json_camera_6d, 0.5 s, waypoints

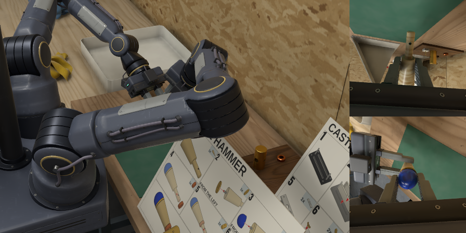R -6 -45 1388, -39 41 82, 70 71 -3, 35. L -34 -17 1448, 51 84 -19, 77 -34 54, 26. Base. Camera 917, 2 -83 -56
{"right": {"position": [-0.006, -0.045, 1.388], "rotation": [0.596, -0.567, 0.568, 0.702, 0.712, -0.026], "gripper": 0.035}, "left": {"position": [-0.034, -0.017, 1.448], "rotation": [-0.387, 0.415, 0.823, 0.771, -0.344, 0.536], "gripper": 0.026}, "base": [0.000, 0.000, 0.000]}

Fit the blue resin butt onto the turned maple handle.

{"right": {"position": [-0.004, -0.048, 1.382], "rotation": [0.596, -0.566, 0.569, 0.701, 0.713, -0.025], "gripper": 0.025}, "left": {"position": [-0.033, -0.018, 1.446], "rotation": [-0.383, 0.420, 0.823, 0.771, -0.345, 0.535], "gripper": 0.000}, "base": [0.000, 0.000, 0.000]}
